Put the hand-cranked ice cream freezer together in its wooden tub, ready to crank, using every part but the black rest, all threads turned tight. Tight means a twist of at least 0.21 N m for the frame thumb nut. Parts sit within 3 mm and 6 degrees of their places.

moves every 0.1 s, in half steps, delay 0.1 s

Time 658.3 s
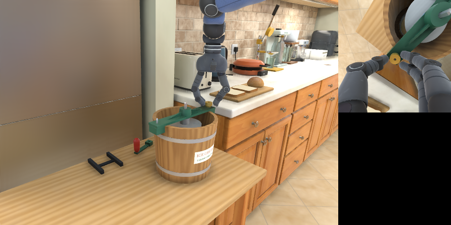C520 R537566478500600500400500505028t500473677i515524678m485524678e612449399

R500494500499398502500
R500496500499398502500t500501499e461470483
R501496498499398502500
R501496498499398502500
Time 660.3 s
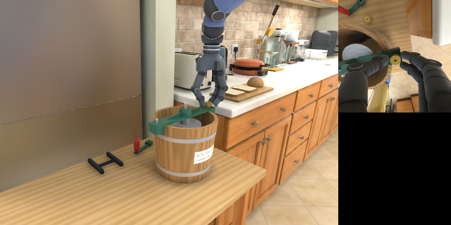C520 R536566478500600500585500552027t500474676i515524678m485525678e581426381

R501496496500438500500e499508512
R501498496500474500500
hold
hold
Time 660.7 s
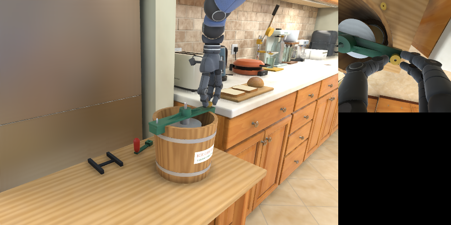C520 R536566478500600500554500584027t500474676i515524678m485525678e582426381

R501496498500504500500t500501500i500499500m500498500
R501496498500508500500t500504500i500496500m500496500e514516518
R501496498500514500500e532524527
R502496499500526500500t500504500i500496500m500496500e547532533
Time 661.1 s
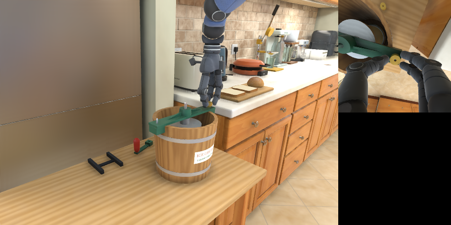C520 R536566478500600500556500583025t500476676i515523678m485523678e583427382

R501496498502554501500t500499500i500496500m500496500e552540538
R498498499502580499500t500499500i500496500m500496500
R498498499501594498500i500501500m500496500
R498496499501600498500t500503500i500500499m500499500
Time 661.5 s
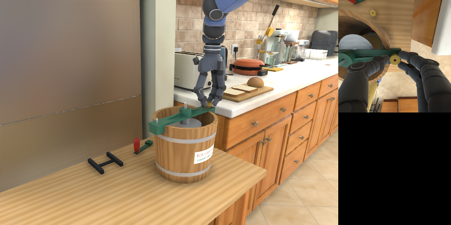C520 R536566478500600500583500556021t500476677i515518678m485520678e595433388

R498496499500602500500t500507498i500498499m500496498
R500496500500602500500t500510497i500494498m500493497
R501498498501602498500
R501496498501602498500t500508497i500495499m500491497
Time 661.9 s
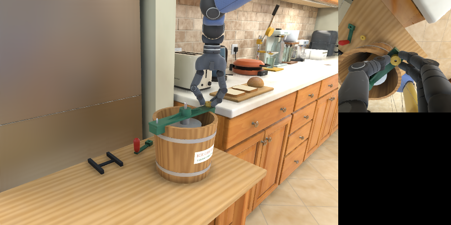C520 R536566479500600500599500483017t500479676i515517677m485520678e603440393

R501496498500602500500i500495499
R501496498500602500500
R501496498501596498500
R499496498501590498500i500494498e510530523
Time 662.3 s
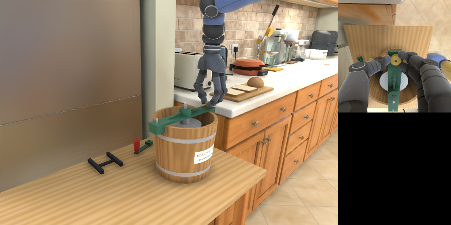C520 R536566479500600500559500419016t500480676i515517677m485520678e610449399

R499496498501590498500
R501496498500594500500
R500496500502600501500
R500496500502602501500
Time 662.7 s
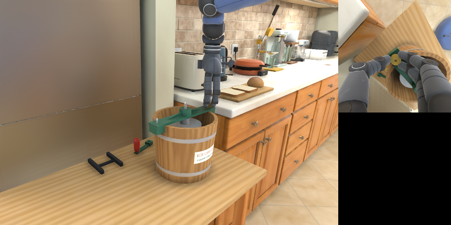C520 R537566479500600500493500400016t500480676i515517677m485519678e615455403

R500496500501602498500e508536523
R498496499500600500500
R498496499500598500500
R501496498500596500500
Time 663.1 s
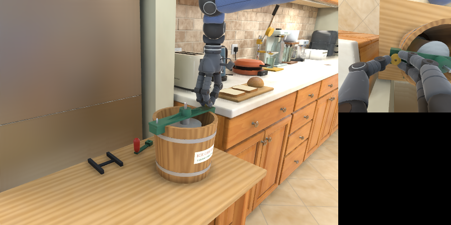C520 R537566479500600500426500433015t500480676i515518677m485518678e619463407

R500496500501596498500e504528516
R498496499502592499500e491498502
R499496498502588499500e492496500
R499496498500586500500m500496499
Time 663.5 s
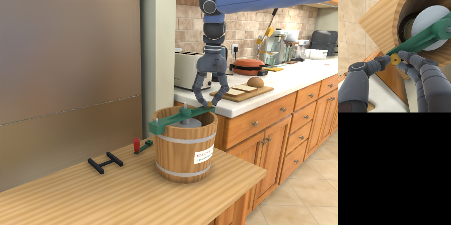C520 R537566478500600500400500498015t500479676i515517677m485517677e621467409

R500498500500584500500e500512508
R500496500502584501500e495500503
R499496498502586501500e490488497
R501498498500586500500
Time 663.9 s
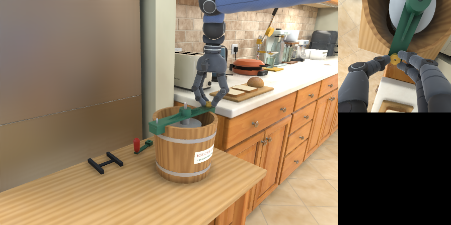C520 R537566478500600500419500559015t500479676i515516677m485517677e621468409

R498496499500584500500e497514510
R498496499502584501500e492496500
R501496498502562499500e488488497
R501496498500528500500
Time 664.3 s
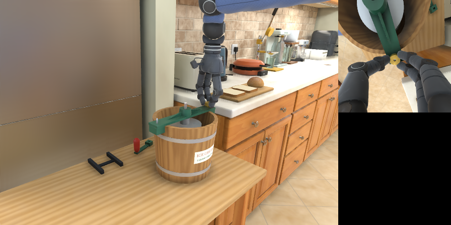C520 R536566478500600500471500596015t500478676i515516677m485516677e621467409

hold
hold
hold
Rt500504499i500498499m500498499e490490497
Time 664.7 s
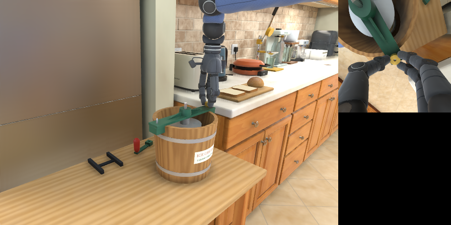C520 R536566478500600499483501599015t500478676i515516677m485517678e621466408

R501494498502496501500t500499500i500501500m500501500e484478492
R501494498502488501500t500498500i500502500m500502500e482474489
R501496498500474500500t500497500i500503500m500503500e490490497
R502496499500444500500t500497500i500503500m500503500
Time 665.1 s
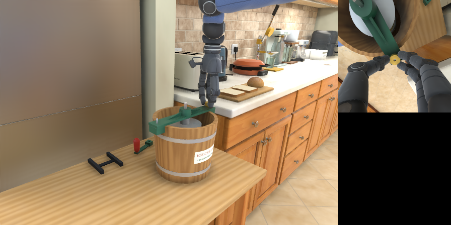C520 R536566478500600500479500598018t500476676i515517677m485518678e619462406

R504496499500416500500
R503496497499406502500t500500499i500503500m500503500
R501496496499404502500t500501500i500502500m500502500
R502496501501400502500i500503500m500503500e473470485
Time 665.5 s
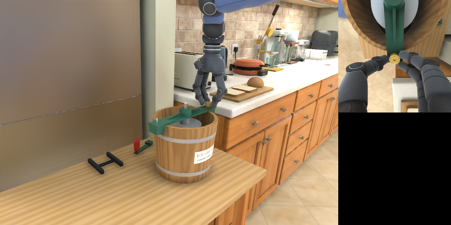C520 R537566478500600499431501573024t500474676i515520677m485521678e616457404

R502496501500398500500i500503501
R502496499500398500500m500502500
R502496499499398502500t500499500
R502496499499398502500i500501500e469468484
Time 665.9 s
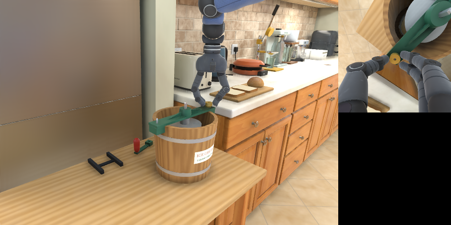C520 R537566479501600500400501505026t500475676i515523678m485523678e610449399

R501496498499398502500
R499496498499398502500
R500496500501398502500
R500496500501398502500e456470480
